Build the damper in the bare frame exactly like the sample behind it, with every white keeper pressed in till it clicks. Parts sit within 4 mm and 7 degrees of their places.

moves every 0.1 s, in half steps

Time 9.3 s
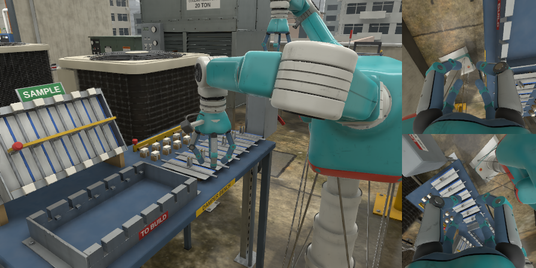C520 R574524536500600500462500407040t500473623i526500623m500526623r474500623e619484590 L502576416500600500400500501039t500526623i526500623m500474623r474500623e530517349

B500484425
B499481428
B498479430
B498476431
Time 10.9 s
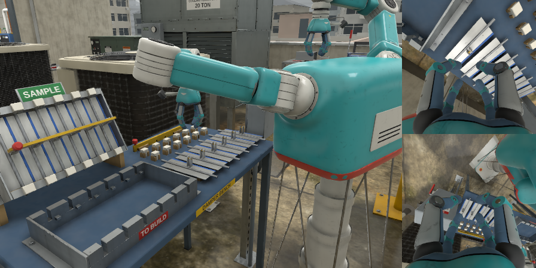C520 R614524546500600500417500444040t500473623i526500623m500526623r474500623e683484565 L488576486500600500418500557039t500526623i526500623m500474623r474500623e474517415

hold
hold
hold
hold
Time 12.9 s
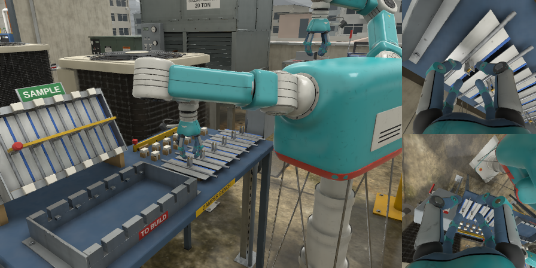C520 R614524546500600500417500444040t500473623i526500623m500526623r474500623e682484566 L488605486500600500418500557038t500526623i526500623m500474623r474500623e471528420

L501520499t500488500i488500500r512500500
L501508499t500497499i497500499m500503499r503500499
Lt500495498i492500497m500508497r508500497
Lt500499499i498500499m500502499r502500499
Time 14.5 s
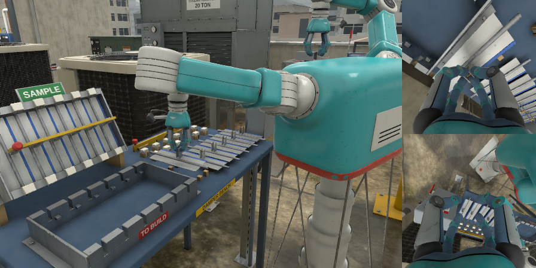C520 R614524546500600500417500444040t500473623i526500623m500526623r474500623e682484566 L477594472497600495418500557013t500513623i510500621m500487622r490500620e476520405

L445498425493500504500
L450500434494500506500
L463506452496500504500
L479512470497498503500
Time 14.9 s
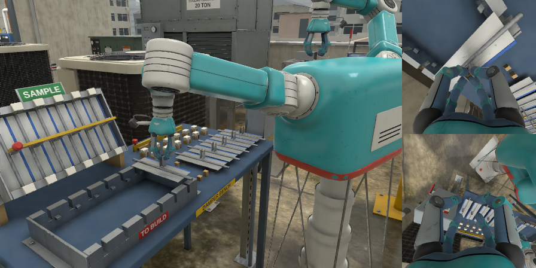C520 R614524546500600500417500444040t500473623i526500623m500526623r474500623e682484566 L466594458494599491418500557013t500513623i510500621m500487622r490500620e482517395

L490508487t500493497r503500499
L499500496499500501500
hold
hold
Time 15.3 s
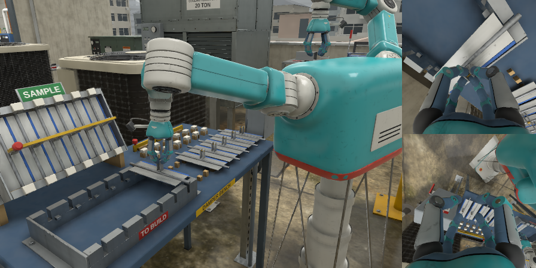C520 R614524546500600500417500444040t500473623i526500623m500526623r474500623e682484566 L465596456493599490418500557013t500513623i510500621m500487622r490500621e482517394

hold
hold
L501506501499500501500
L501518501499500504500t500493496i497499499m500510495r503499499
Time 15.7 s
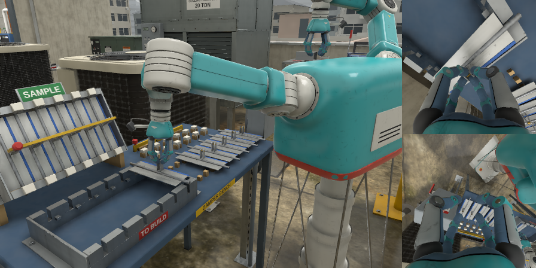C520 R614524546500600500417500444040t500473623i526500623m500526623r474500623e682484566 L465597456493599490418500557013t500513623i510500621m500487622r490500621e482518395

L500524500
L500524500
L501520499
L501518499
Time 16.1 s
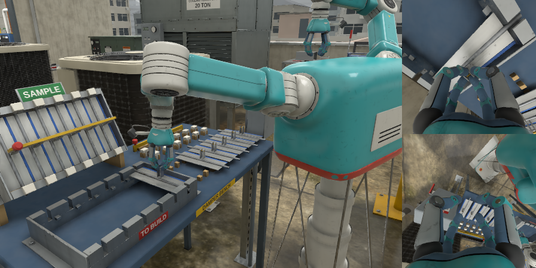C520 R614524546500600500417500444040t500473623i526500623m500526623r474500623e682484566 L465602456491599489418499557013t500513623i510500621m500487622r490500621e480519397

hold
hold
L500498500i497499499r502499499
hold
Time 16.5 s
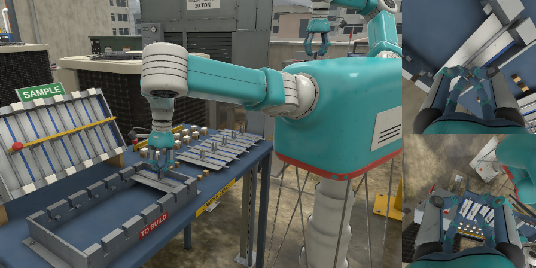C520 R614524546500600500417500444040t500473623i526500623m500526623r474500623e682484566 L465604456491599489418499557013t500513623i510500621m500487622r490500621e480520397

Lt500495497i498499499m500507496r502499499
L501500499t500498499i499500500m500503499r501500500
Lt500501500i501500500m500499500r499500500
Lt500502500i502500500m500498500r498500500
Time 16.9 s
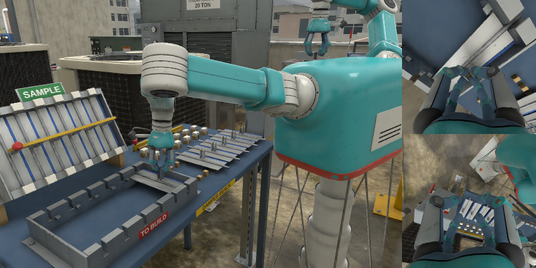C520 R614524546500600500417500444040t500473623i526500623m500526623r474500623e682484566 L465604456491599489418499557014t500514623i510500621m500486622r490500621e480520397

L501494499t500503500i504500500m500497500r496500500
L503474500t500504500i505500500m500496500r495500500
L507454507501500499500t500511500i514500501m500489500r485500501
L526454534503500497500i513500502m500490501r487500502
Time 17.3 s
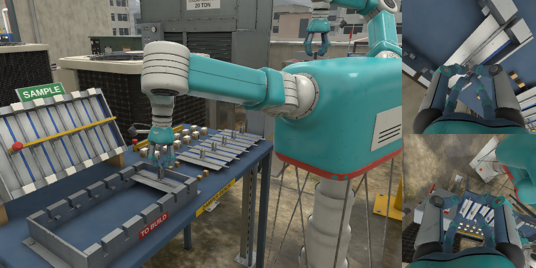C520 R614524546500600500417500444040t500473623i526500623m500526623r474500623e682484566 L466599457492599490418499557025t500520623i516500621m500481622r484500621e481518396

L548464562504500496500
L560480579504500496500r495500501e471510558
L564492586504500496500e466512574
L565496587504500496500e468514584
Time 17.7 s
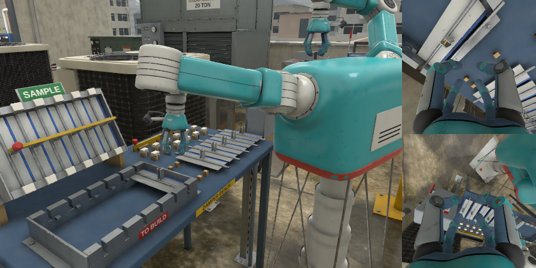C520 R614524546500600500417500444040t500473623i526500623m500526623r474500623e682484566 L477595473494600493418499557039t500526623i526500623m500474623r474500623e475521408

L567500586506500494500i501500500m500499500e472520585
L567498586507500496500e478520585
L565500585507500496500e485520592
L560512579506500494500
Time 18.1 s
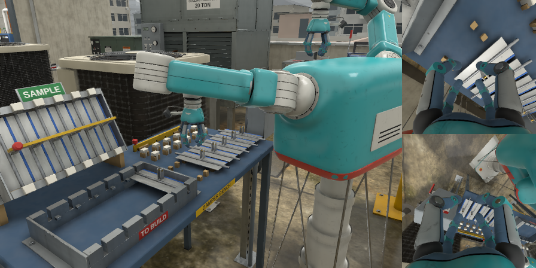C520 R614524546500600500417500444040t500473623i526500623m500526623r474500623e682484566 L492595493498600497418500557040t500526623i526500623m500473623r474500623e470525427

L551528568504500496500
L533536541504500499500
L513536516
L504522501501500499500
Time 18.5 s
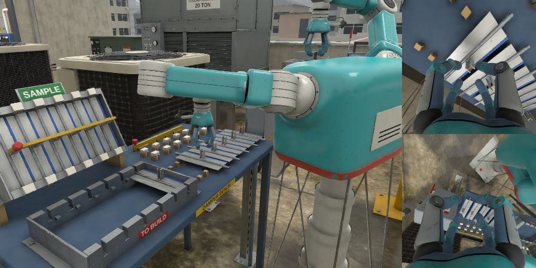C520 R614524546500600500417500444040t500473623i526500623m500526623r474500623e682484566 L499602503499600499418500557040t500526623i526500623m500473623r474500623e469531440

L501506499
hold
hold
L500512500t500497500i496500500m500504500r503500500
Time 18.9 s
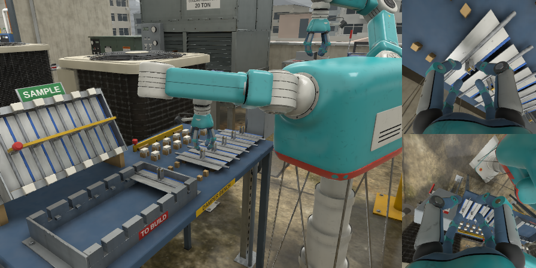C520 R614524546500600500417500444040t500473623i526500623m500526623r474500623e682484566 L499604503500600500418500557040t500526623i526500623m500473623r474500623e469531440

L499528501t500489500i488500500m500512500r511500500
L500524500
L500510500t500492500r509500500
Lt500497499i494500498m500506498r506500498
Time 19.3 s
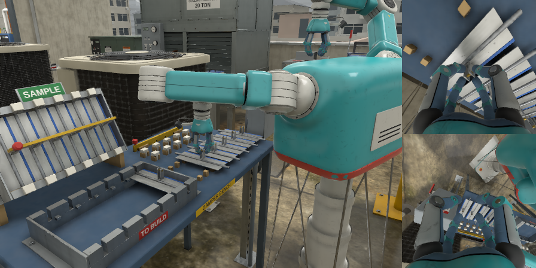C520 R614524546500600500417500444040t500473623i526500623m500526623r474500623e682484566 L499608503500600500418500557019t500516623i516500623m500484623r483500623e469534441

Lt500498500i497500500m500503500r503500500
Li497500499m500503499r503500499
Lt500495498i493500497m500507497r507500497
Lt500494497i491500495m500509495r508500496
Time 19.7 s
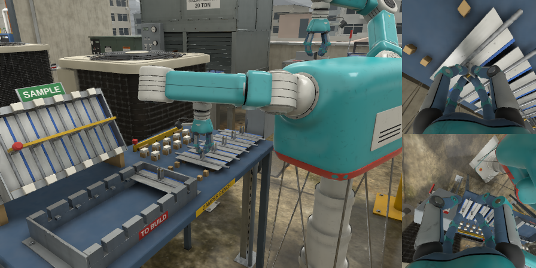C520 R614524546500600500417500444040t500473623i526500623m500526623r474500623e682484566 L499608503500600500418500557015t500514623i512500622m500487623r488500622e469534441

L501494499t500494497i492500496m500509496r507500497
L501472499i495500498m500509496
L501446499
L497420494r503500498
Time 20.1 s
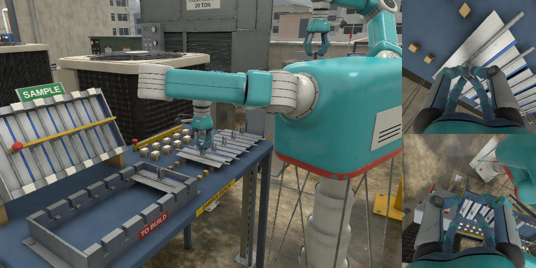C520 R614524546500600500417500444040t500473623i526500623m500526623r474500623e682484566 L499603503500600500418500557013t500513622i509500621m500487622r491500621e469531440

L490406484
L470430456499500501500
L449466427497500503500
L439488411494500503500
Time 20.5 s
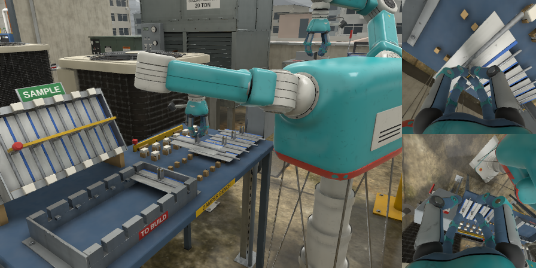C520 R614524546500600500417500444040t500473623i526500623m500526623r474500623e682484566 L493590494499600499418500557013t500513622i509500621m500487622r490500620e470524427

L437494410
L437498413496500504500
L437498413496500504500
L436496411494500503500
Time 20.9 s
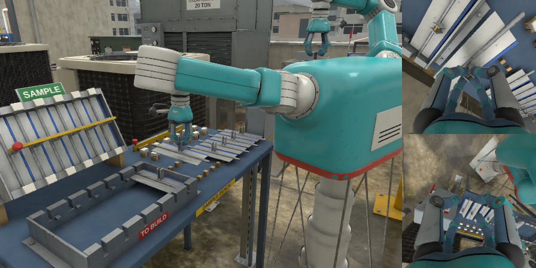C520 R614524546500600500417500444040t500473623i526500623m500526623r474500623e682484566 L479589475497600496418500557013t500513622i509500621m500487622r490500620e476520406

L436496411494500503500
L437498413496500504500m500510495r502500500
L437498413496500504500
L440502415496500504500
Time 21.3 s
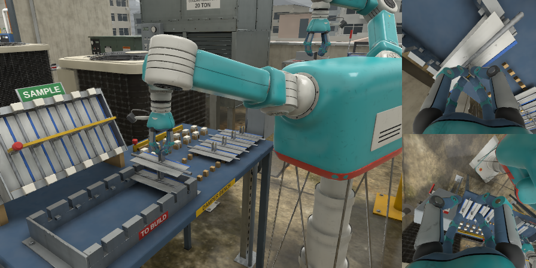C520 R614524546500600500417500444040t500473623i526500623m500526623r474500623e682484566 L466589457495600493418500557013t500513622i509500621m500487622r490500621e485515392

L447510425496500504500
L466522452
L484530479
L494520494
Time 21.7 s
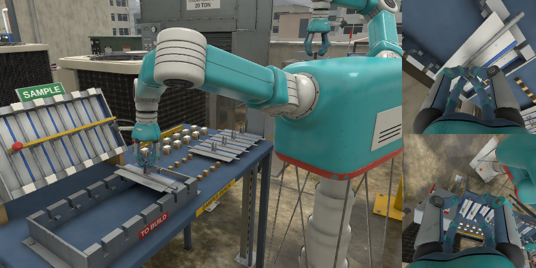C520 R614524546500600500417500444040t500473623i526500623m500526623r474500623e682484566 L457594444493599490418500557013t500513622i509500621m500487622r490500621e488513388

hold
L503496500
hold
hold
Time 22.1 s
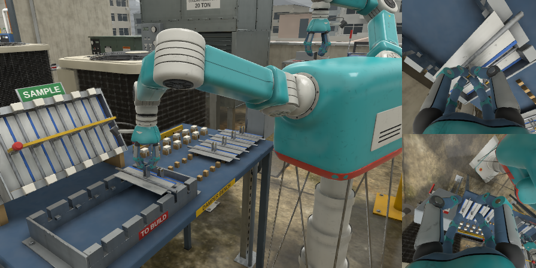C520 R614524546500600500417500444040t500473623i526500623m500526623r474500623e682484566 L457595443493599490418500557013t500513622i509500621m500487622r490500621e488514388

hold
L500508500499500499500
L499518499499500496500
L499524499
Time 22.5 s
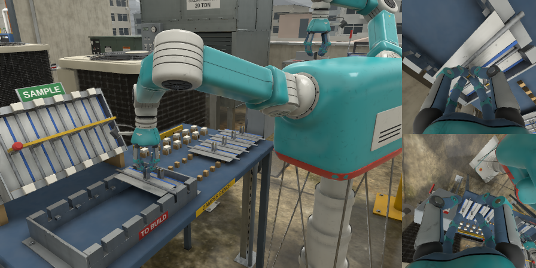C520 R614524546500600500417500444040t500473623i526500623m500526623r474500623e682484566 L457597444494599490418501557013t500513622i509500621m500487622r490500621e487514389

L500526500
L501524499
L501520499
L501510499
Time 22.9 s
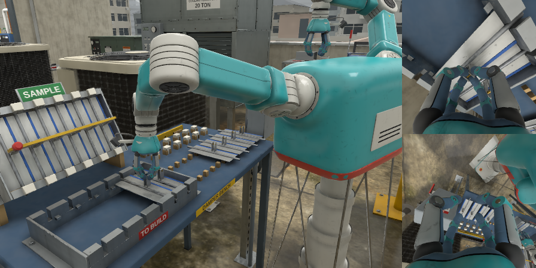C520 R614524546500600500417500444040t500473623i526500623m500526623r474500623e682484566 L456604443495599490418502557013t500513622i509500621m500487622r490500621e485516391

hold
L500496500t500494498i497499499
hold
hold
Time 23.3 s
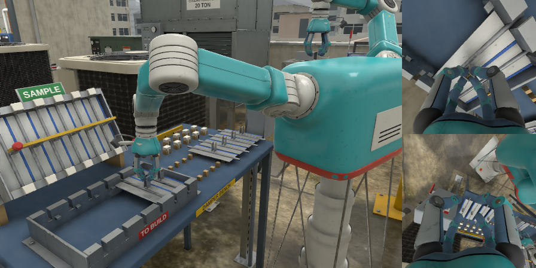C520 R614524546500600500417500444040t500473623i526500623m500526623r474500623e682484566 L456604443495599490418502557013t500513623i509500621m500487622r490500621e485516391

hold
L501500499t500497498i498500499m500505497r501500499
Lt500500499i500500499m500501500r501500500
Lt500502500i502500500m500499500r498500500
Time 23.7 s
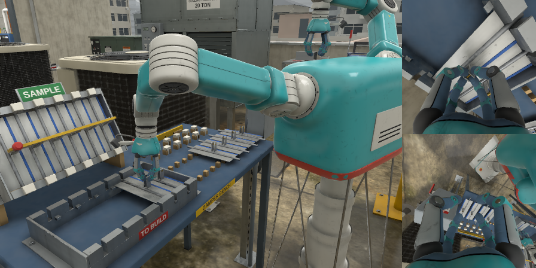C520 R614524546500600500417500444040t500473623i526500623m500526623r474500623e682484566 L456604444495599490418502557014t500514623i509500621m500486623r490500621e485516391

L500494500t500503500i503500500m500497500r497500500
L501472501t500504500i504500500m500496499r495500500
L507452507t500508500i511500501m500492500r490500501
L527452532t500510500i515500501m500490500r487500501
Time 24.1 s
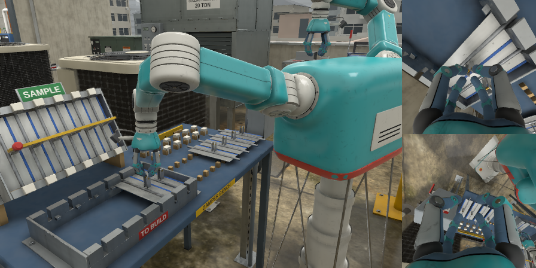C520 R614524546500600500417500444040t500473623i526500623m500526623r474500623e682484566 L457599444495599490418502557023t500519623i514500621m500482622r485500621e486515390

L547466563501500499500i512500502m500491501r489500502
L558482580503500497500
L564492586504498499500r496500501
L565496587504498499500
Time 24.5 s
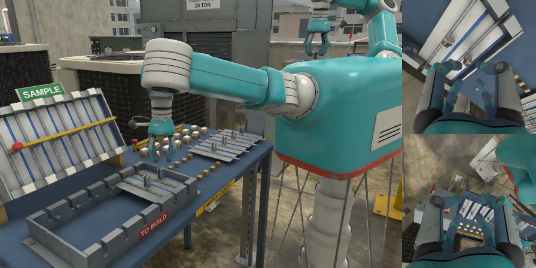C520 R614524546500600500417500444040t500473623i526500623m500526623r474500623e682484566 L467595458496600491418501557039t500526623i525500623m500474623r475500623e480518397

L565498587503500497500i501500500
L564498589503500497500
L565498587504500499500e468526584
L565498587506500497500e475520591
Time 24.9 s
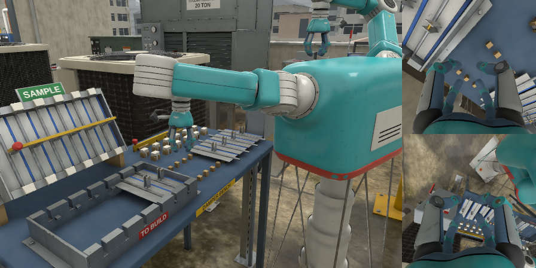C520 R614524546500600500417500444040t500473623i526500623m500526623r474500623e682484566 L483595480497600494418501557039t500526623i526500623m500474623r474500623e472525414

L565498587
L564498586504500499500
L565496587504500499500
L565496587504500499500
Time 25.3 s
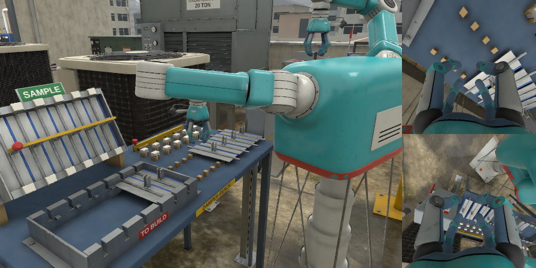C520 R614524546500600500417500444040t500473623i526500623m500526623r474500623e682484566 L497595500498600497418500557039t500526623i526500623m500474623r474500623e469530436

L564500586504500499500
L558512580503500497500
L550528566503500497500
L533536541e513524547
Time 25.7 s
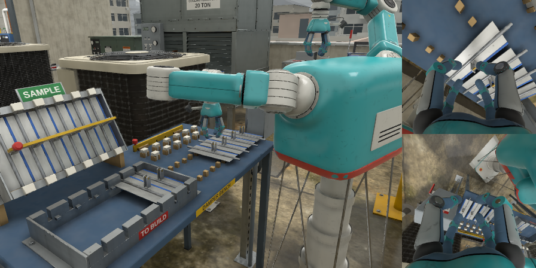C520 R614524546500600500417500444040t500473623i526500623m500526623r474500623e682484566 L509598518500600499418501557039t500526623i526500623m500474623r474500623e472536457

L513536516e507516521
L503522503
hold
hold
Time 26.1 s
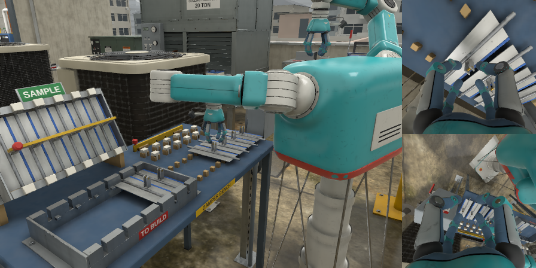C520 R614524546500600500417500444040t500473623i526500623m500526623r474500623e682484566 L511604520500600499418500557039t500526623i526500623m500474623r474500623e473538460

hold
L501514499t500493501i491500500m500508500r508500500
L501528499t500489501i488500500m500512500r512500500
L501522499t500488500i488500500m500512500r512500500
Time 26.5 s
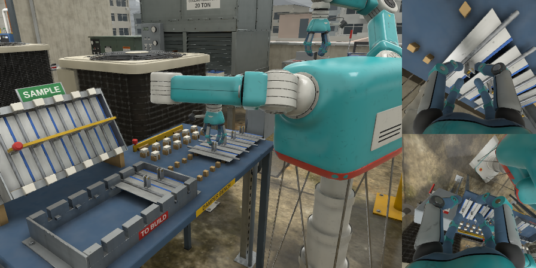C520 R614524546500600500417500444040t500473623i526500623m500526623r474500623e682484566 L511607520500600500418500557029t500521624i521500624m500479623r479500624e473540460

L501508499t500497498i495500498m500505498r505500498
L501502499t500493497i490500496m500510496r510500496
Lt500498499i498500499m500502499r502500499
Lt500495499i494500498m500506498r506500498
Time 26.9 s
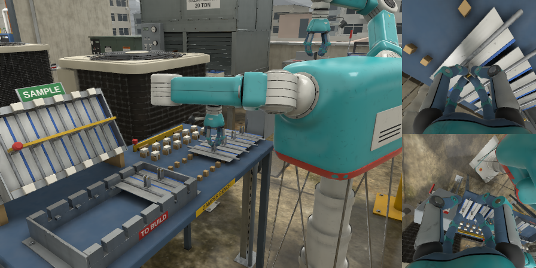C520 R614524546500600500417500444040t500473623i526500623m500526623r474500623e682484566 L511608520500600500418500557014t500514622i512500621m500487622r488500621e474541460

Lt500494498i493500497m500509496r507500497
hold
L501494499r505500498
L501472499i496500498m500509496
